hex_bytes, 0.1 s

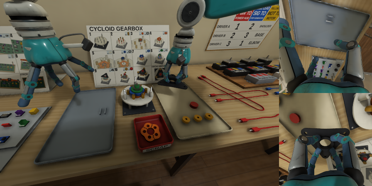R 143 198 352, 0 100 1, -47 -1 88, 38, tips 0 -27 123, 26 0 123, 0 25 122, -25 0 123. L -215 155 233, -1 100 0, 91 1 -42, 62, tips 0 37 123, 96 0 108, 0 -38 123, -95 0 110. Base. Head -10 38. Camera 286, 0 62 79, 100 0 0

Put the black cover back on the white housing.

8CB81C7597FB80176DD018008008008008008008008008008017F380380080080080080080082F800800800800800800800800800800800800800800800800800
